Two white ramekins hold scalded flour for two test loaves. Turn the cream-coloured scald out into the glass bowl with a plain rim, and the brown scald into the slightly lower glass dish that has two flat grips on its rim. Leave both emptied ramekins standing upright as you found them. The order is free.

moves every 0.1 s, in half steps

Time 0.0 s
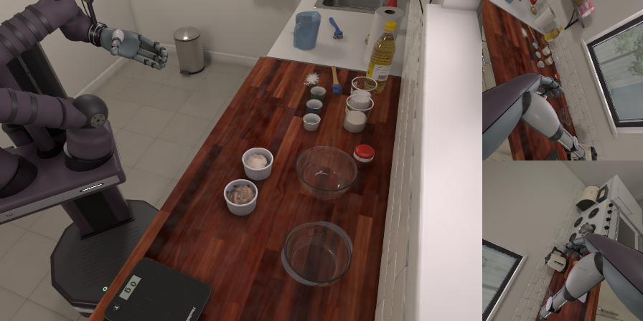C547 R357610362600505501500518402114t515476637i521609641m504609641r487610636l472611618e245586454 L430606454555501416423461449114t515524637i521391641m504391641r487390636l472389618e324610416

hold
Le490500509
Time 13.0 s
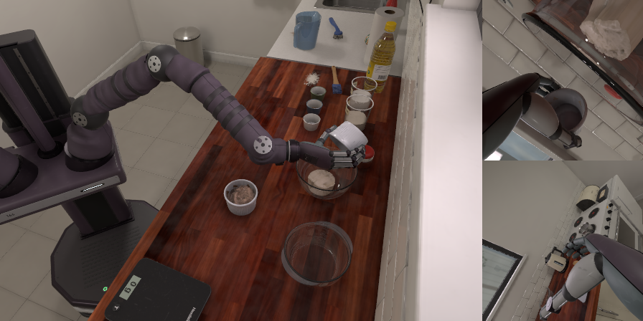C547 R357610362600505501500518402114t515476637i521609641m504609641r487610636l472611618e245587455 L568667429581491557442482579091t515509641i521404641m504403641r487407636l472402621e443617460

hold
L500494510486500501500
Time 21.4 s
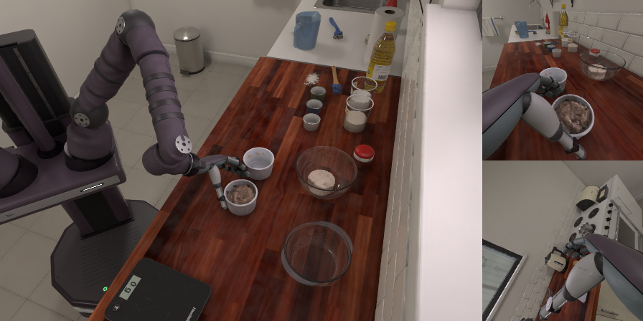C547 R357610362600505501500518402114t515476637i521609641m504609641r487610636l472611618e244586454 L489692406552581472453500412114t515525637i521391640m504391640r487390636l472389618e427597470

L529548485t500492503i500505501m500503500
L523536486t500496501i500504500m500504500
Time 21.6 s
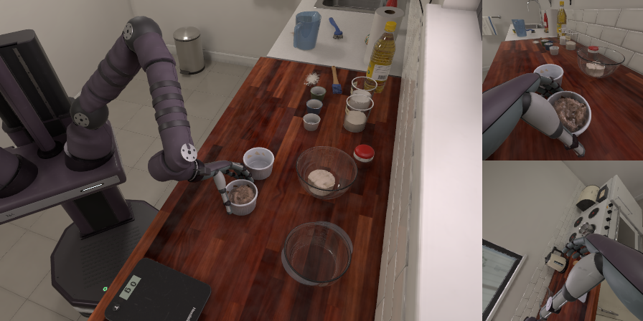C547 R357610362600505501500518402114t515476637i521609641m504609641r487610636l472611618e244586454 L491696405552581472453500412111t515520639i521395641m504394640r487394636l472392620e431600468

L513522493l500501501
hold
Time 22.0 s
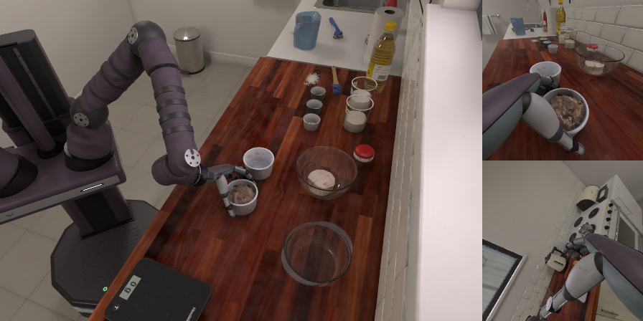C547 R357610362600505501500518402114t515476637i521609641m504609641r487610636l472611618e244586454 L493699404552581472453500412110t515521639i521396640m504396640r487394636l472393620e433603467

Lt500485501i500512500m500512500r500513500l500513501
Lt500497501i500512500m500512500r500513500l500512500
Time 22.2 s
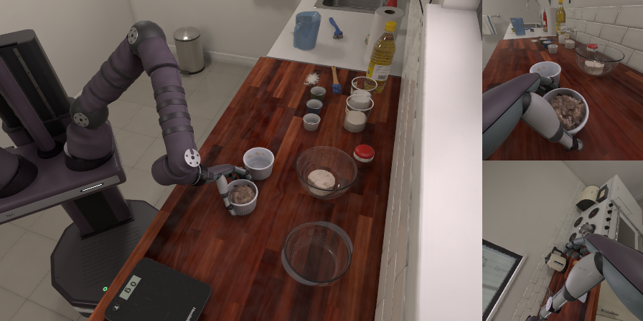C547 R357610362600505501500518402114t515476637i521609641m504609641r487610636l472611618e244586454 L493699404552581472453500412094t515511640i521403640m504403640r487404636l472402622e433603467

Lt500504500i500512500m500512500r500513500l500510499
Lt500490502i500505501m500502500r500502500l500500499
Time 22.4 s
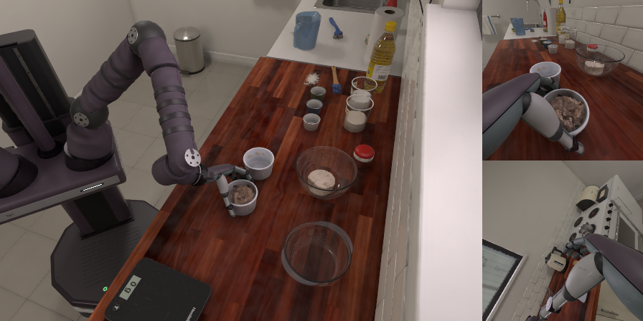C547 R357610362600505501500518402114t515476637i521609641m504609641r487610636l472611618e244586454 L493699404552581472453500412101t515522638i521406640m504406641r487409636l473408621e433603467

Lt501468504i500508501m500502500
Lt501454503i500513500m500505499r500497500
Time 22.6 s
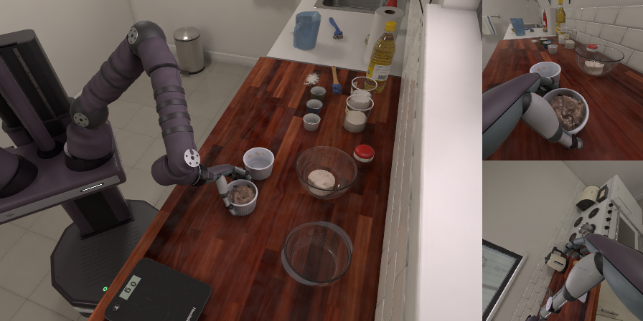C547 R357610362600505501500518402114t515476637i521609641m504609641r487610636l472611618e244586454 L492699404552581472453500412091t515509641i521404641m504402641r487406636l472405620e433603466

Lt501465501i499517499m501509499r501505500
Lt500474501i499521499m501513499r501507500
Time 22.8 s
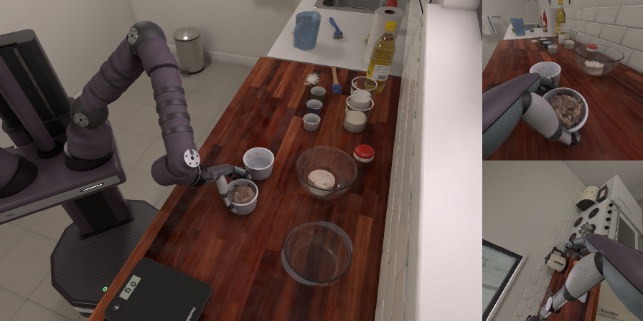C547 R357610362600505501500518402114t515476637i521609641m504609641r487610636l472611618e244586454 L493699404552581472453500412086t516504641i521403641m504402641r487405636l472405620e433603466

Lr501507500
hold
Lr501507500
hold
L500484500
L504460499
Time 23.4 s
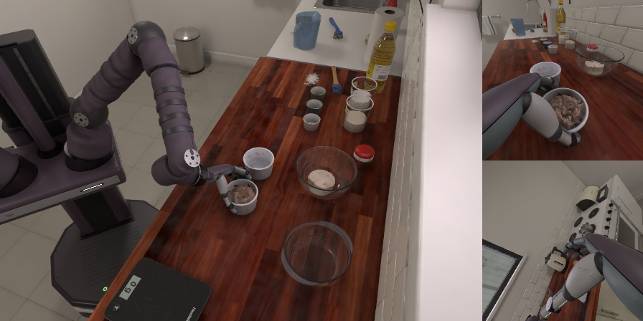C547 R357610362600505501500518402114t515476637i521609641m504609641r487610636l472611618e244586454 L493699404552581472453500412087t515504641i521403641m504402641r487406636l472405620e433603466

L513436495502504501500e477476516
L522418489510516500500e471472517
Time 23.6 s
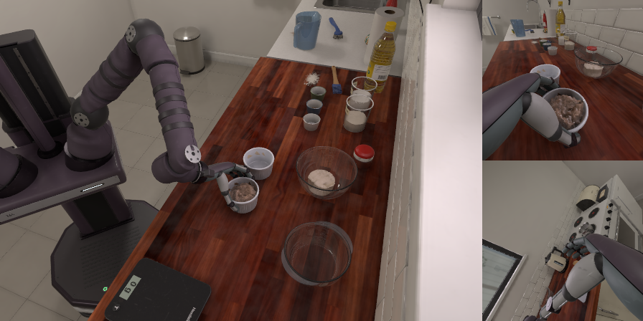C547 R357610362600505501500518402114t515476637i521609641m504609641r487610636l472611618e244586454 L493695404552581472453500412086t515504641i521403641m504402641r487406636l472405620e431601467

L533414484518528498500
L543424482524536496500
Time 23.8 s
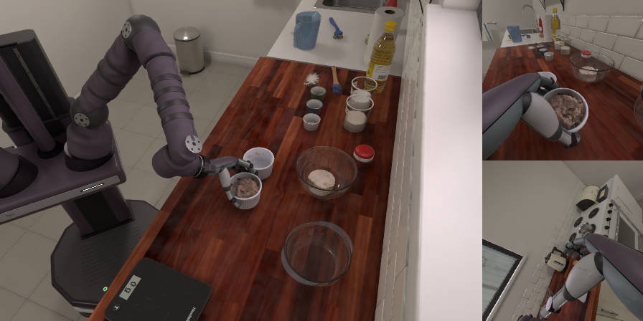C547 R357610362600505501500518402114t515476637i521609641m504609641r487610636l472611618e245586454 L496688402550582473447504415087t515504641i521403641m504402641r487406636l472405620e429599469

L548432478526540496500
L552444477528542496500
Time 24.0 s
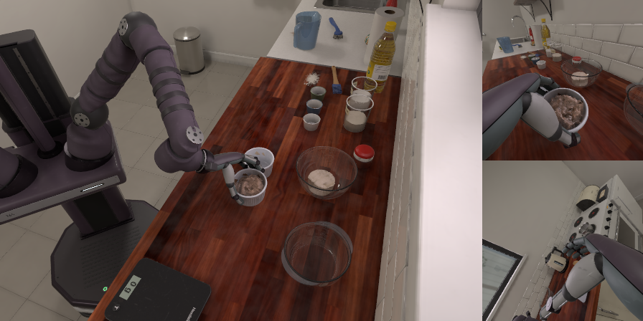C547 R357610362600505501500518402114t515476637i521609641m504609641r487610636l472611618e245586454 L500683401548584473438510422087t515504641i521403641m504402641r487406636l472405620e428598469

L558450476529542493500
L560456476529542493500
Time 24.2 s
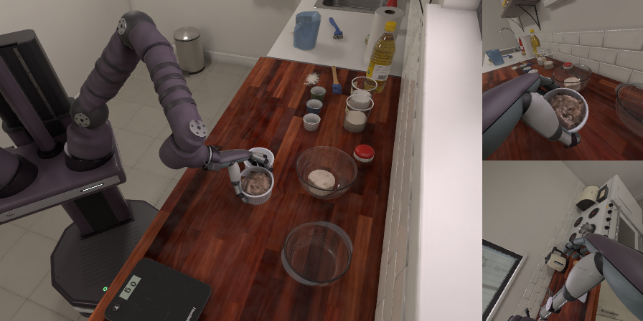C547 R357610362600505501500518402114t515476637i521609641m504609641r487610636l472611618e245586454 L504679399546585474430517431087t515504641i521403641m504402641r487406636l472405620e427597470

L563462473529542491500
L563466471529542491500
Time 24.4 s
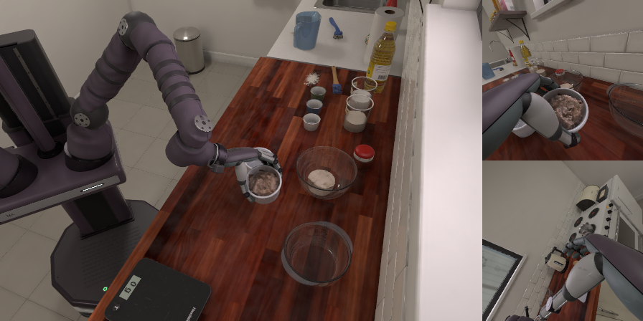C547 R357610362600505501500518402114t515476637i521609641m504609641r487610636l472611618e245586454 L509677396544586476423523441087t515504641i521403641m504402641r487406636l472405620e428598469

L565468470528542489500
L566472468530542489500
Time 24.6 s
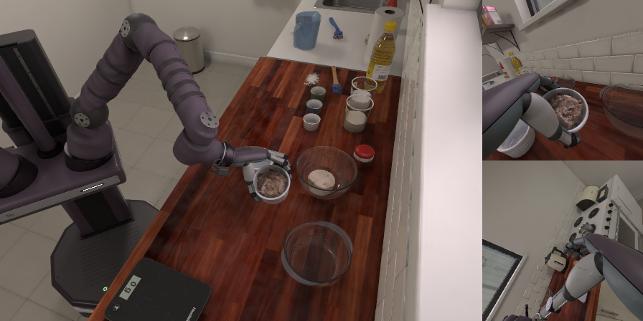C547 R357610362600505501500518402114t515476637i521609641m504609641r487610636l472611618e245586454 L515674394544587478417530453087t515504641i521403641m504402641r487406636l472405620e429599469

L568474467530540489500
L568476467530540487500
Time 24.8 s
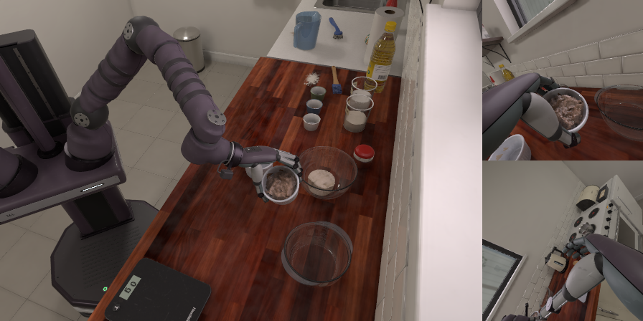C547 R357610362600505501500518402114t515476637i521609641m504609641r487610636l472611618e245586454 L520673391544588480413536465087t516504641i521404641m504403641r487406636l472405620e431601468

L570478467530540487500
L570480467529540485500e533536490
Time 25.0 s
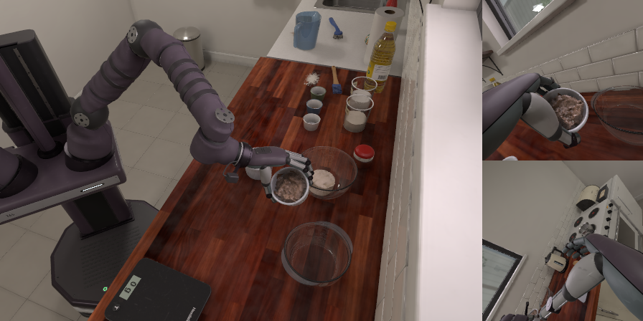C547 R357610362600505501500518402114t515476637i521609641m504609641r487610636l472611618e245586454 L526671389545588483411541478087t516504641i521404641m504403641r487406636l472405620e433603467

L572482465531538484500
L572486465531538484500
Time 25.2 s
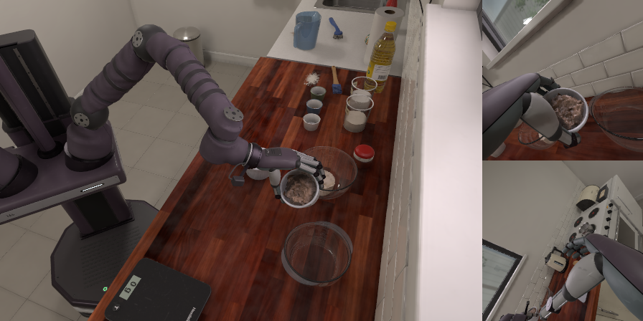C547 R357610362600505501500518402114t515476637i521609641m504609641r487610636l472611618e245586454 L532670386546587485411546492087t516505641i521404641m504403641r487406636l472405620e436606466

L574486464531536482500
L574488464530536481500t498476501
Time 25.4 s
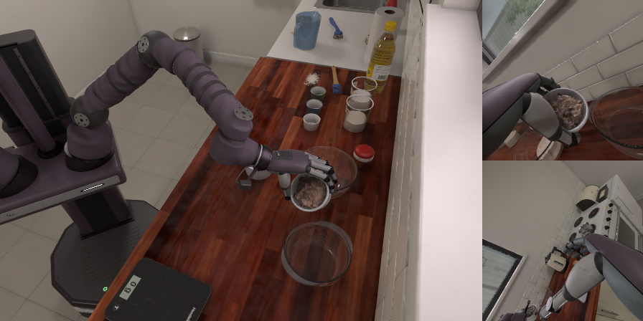C547 R357610362600505501500518402114t515476637i521609641m504609641r487610636l472611618e245586454 L539670383548587488413549505087t516505641i521404641m504403641r487406636l472405620e439610464

L576490464530534481500
L575492462526532481500
